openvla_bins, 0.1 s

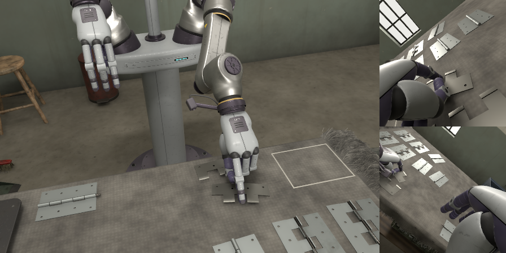R -192 -129 761, 6 81 58, 28 54 -79, 106, tips 16 -12 136, 28 115 137, 5 116 138, -18 116 134. L 107 119 747, 9 88 46, -22 -44 87, 0, tips 36 -86 104, 29 -124 133, 6 -28 83, -11 -25 77. Camera 533, -6 -81 -58

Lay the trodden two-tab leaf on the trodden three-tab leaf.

128 128 128 128 128 128 255 128 128 128 128 128 128 128 128 128 128 128 128 128 129 129 128 128 128 0 128 128 128 128 128 128 128 128 128 128 128 128
